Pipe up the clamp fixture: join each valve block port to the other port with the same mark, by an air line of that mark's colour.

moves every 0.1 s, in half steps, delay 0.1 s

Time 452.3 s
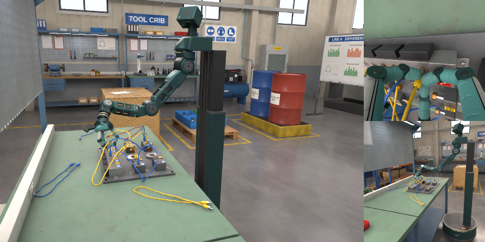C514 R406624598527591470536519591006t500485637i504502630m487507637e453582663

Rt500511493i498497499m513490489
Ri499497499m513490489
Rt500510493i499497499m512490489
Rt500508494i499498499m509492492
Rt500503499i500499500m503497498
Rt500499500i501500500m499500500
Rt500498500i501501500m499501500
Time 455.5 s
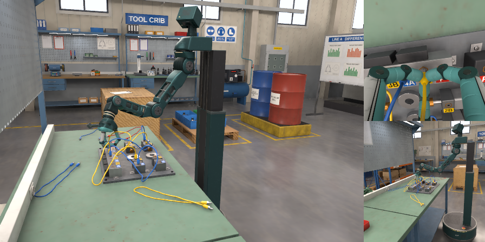C514 R406623597500600500533500594008t500488636i510506636m489507636e460583655

hold
R502506501
R502512501501500498500
R503520503t500515489i481489482m520489483
R503526503503500497500t500516487i479488479m522487480
R503532503t500518486i477487477m524486478
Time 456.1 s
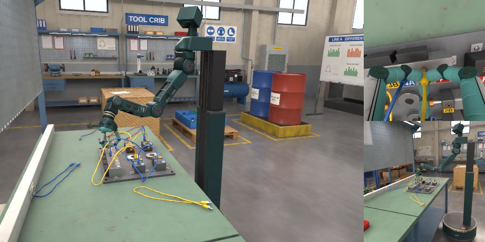C514 R406623597500600499533501594008t500489636i510506636m489507636e460583655

R505534504504500495500t500519485i476486476m525486476
R507534504504500495500
R506540506
hold
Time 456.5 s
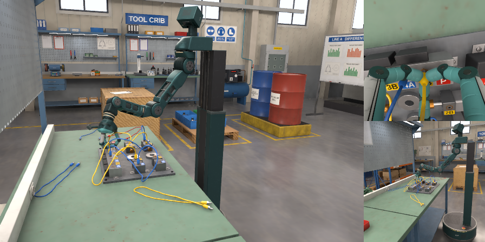C514 R406624597501600500533500594008t500488636i510506636m489507635e460582655

R506538506
R505524504503500497500
R503510503502500501500
R503508503
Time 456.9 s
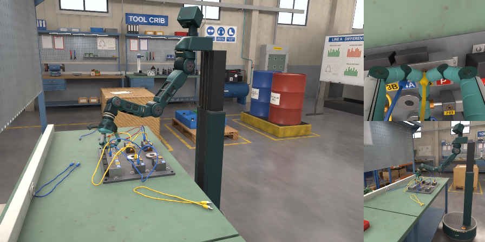C514 R406624597501600500533500594008t500488636i510506636m489507635e460582655

hold
hold
R500500500500500500500
hold
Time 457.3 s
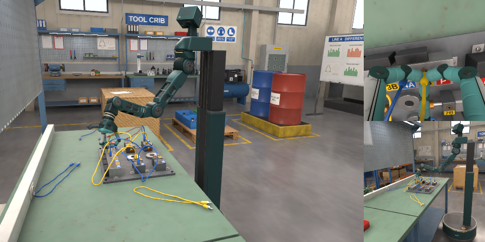C514 R406624597500600500533500594008t500488636i510506636m489507636e461583655

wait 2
Rt500518485i477487477m524486477
Rt500510491i486492486m515491487
Rt500497498i500500497m501499497
Rt500491501i507504500m494504500
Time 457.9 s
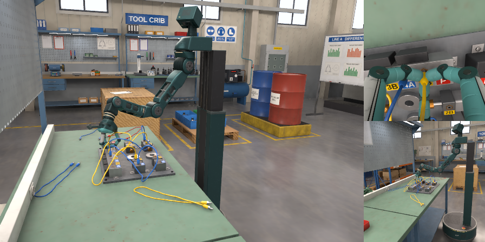C514 R406624597500600500533500594008t500488636i510506636m489506636e461583655

Rt500490501i509505501m493504501
Ri509505502m492504502
Rt500498500i504502501m497502501
Ri501500500
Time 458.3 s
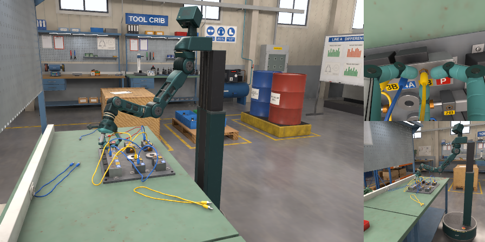C514 R406624597500600500533500594026t500479636i519511637m482511636e461583655

R500490500t500501500i499499500
R502466501498500499500
R501438503496498499500m501500500
R502410507494498500500
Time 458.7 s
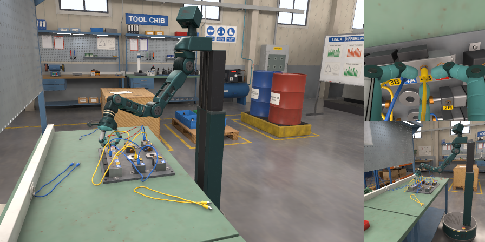C514 R406619597500600499533501594025t500479636i518510637m482511636e460583655

R504396520491498503500
R508408553489498503500
R512432584487498502500
R514460606484498503500
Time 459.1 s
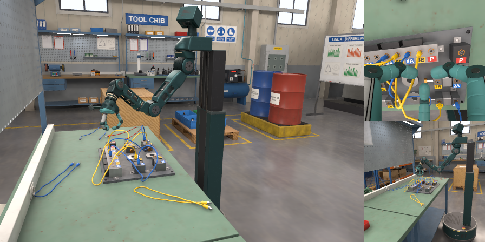C514 R407599605498600491531509595025t500479636i518510637m482510636e457582657

R514482616484498503500
R516496619487498502500
R517502619487500502500
R517504619486500504500
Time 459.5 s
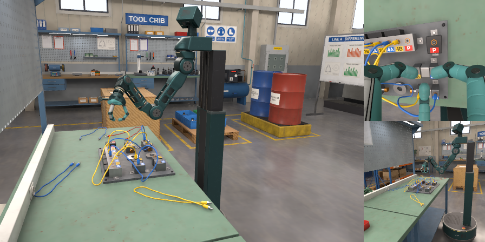C514 R410595629495598479530521593025t500479636i518510637m482510636e459590672

R517504619485498506500
R517504619486500504500
R516502619486500504500
R516502617486500504500
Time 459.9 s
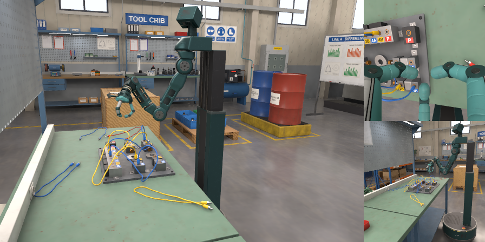C514 R413595655491594468529533590025t500479636i518510637m482510636e466596689

R516512617484500503500
R516528613486500504500
R513550601485502506500
R510578577485502506500
